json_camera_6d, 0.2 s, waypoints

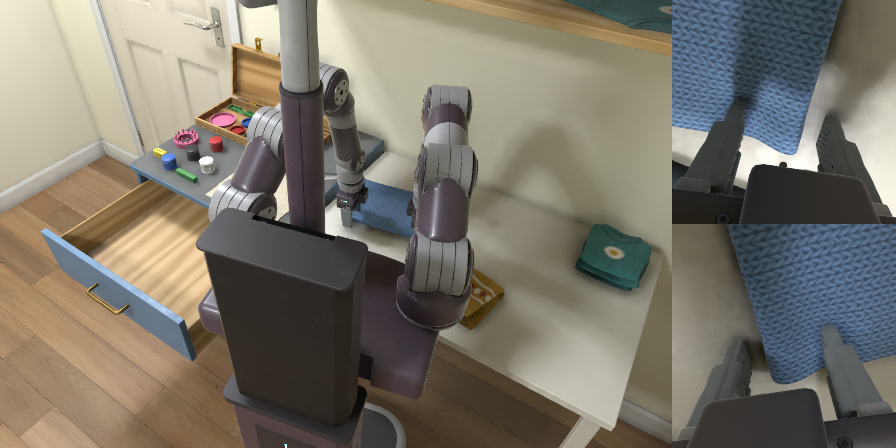R 238 29 1398, 5 65 76, 38 -71 59, 55. L 45 -25 1456, 4 65 76, -37 72 -59, 56. Base. Camera 1751, 0 -73 -68
{"right": {"position": [0.238, 0.029, 1.398], "rotation": [-0.923, -0.263, 0.281, 0.382, -0.714, 0.587], "gripper": 0.055}, "left": {"position": [0.045, -0.025, 1.456], "rotation": [0.926, 0.261, -0.273, -0.375, 0.718, -0.587], "gripper": 0.056}, "base": [0.000, 0.000, 0.000]}

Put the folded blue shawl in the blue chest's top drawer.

{"right": {"position": [0.239, 0.029, 1.400], "rotation": [-0.923, -0.265, 0.279, 0.382, -0.711, 0.590], "gripper": 0.048}, "left": {"position": [0.045, -0.025, 1.459], "rotation": [0.926, 0.259, -0.274, -0.375, 0.710, -0.597], "gripper": 0.048}, "base": [0.000, 0.000, 0.000]}
